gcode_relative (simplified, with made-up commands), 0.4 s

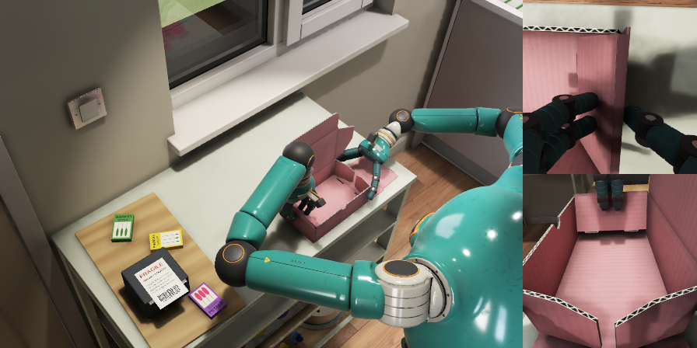R 462 -90 48, -5 93 -37, 100 5 0, 126, tips 0 -80 143, 12 79 144, -12 77 145. L 460 106 64, 0 -11 -99, 1 99 -11, 20, tips 0 19 146, 12 -18 146, -12 -18 147. Base. Camera -142 800 1242, 49 -45 -75, -66 -75 2

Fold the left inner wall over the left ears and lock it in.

T2 G91 G1 X0.0 Y0.0 Z0.0 A0.0 B0.0 C0.0 S35.5
T2 M100 (thumb) 0.0 7.6 -0.8
T2 M100 (index) 0.0 -9.8 0.4
T2 M100 (middle) 0.0 -8.8 -0.8
